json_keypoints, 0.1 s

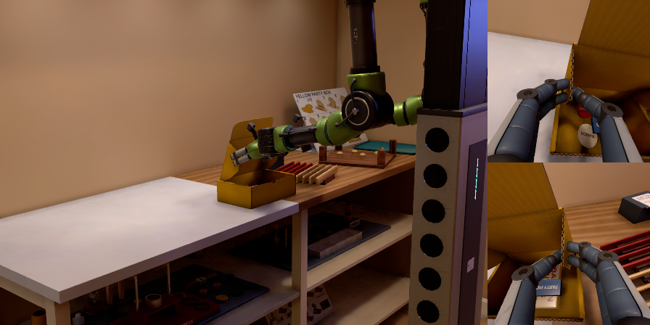R 542 -82 154, 90 6 -43, 3 -100 -8, 0, tips 0 -11 144, 12 4 144, -12 3 144. L 544 121 154, 90 -7 -43, -4 -100 8, 0, tips 0 7 144, 12 -6 145, -12 -7 144. Base. Camera -747 1604 563, 64 -74 -21, -76 -65 -1
{"right": {"points": [434.0, -89.1, 205.1, 542.0, -72.2, 154.7, 542.6, -92.2, 153.1], "thumb": [0.0, -10.6, 143.9], "index": [11.5, 3.8, 144.5], "middle": [-11.5, 3.1, 144.3]}, "left": {"points": [435.7, 129.4, 205.5, 543.4, 111.5, 154.8, 544.2, 131.4, 153.3], "thumb": [0.0, 7.4, 143.9], "index": [11.5, -6.4, 145.1], "middle": [-11.5, -6.6, 144.4]}, "base": [0.0, 0.0, 0.000]}

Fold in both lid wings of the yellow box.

{"right": {"points": [415.7, -97.2, 169.2, 529.4, -72.3, 138.4, 531.6, -92.6, 136.8], "thumb": [0.0, 13.5, 129.9], "index": [11.5, -15.9, 133.6], "middle": [-11.5, -11.0, 137.3]}, "left": {"points": [417.4, 136.9, 170.1, 530.9, 111.1, 139.5, 533.3, 130.9, 138.0], "thumb": [0.0, -16.0, 129.9], "index": [11.5, 14.8, 133.4], "middle": [-11.5, 7.4, 138.4]}, "base": [0.0, -0.1, 0.000]}
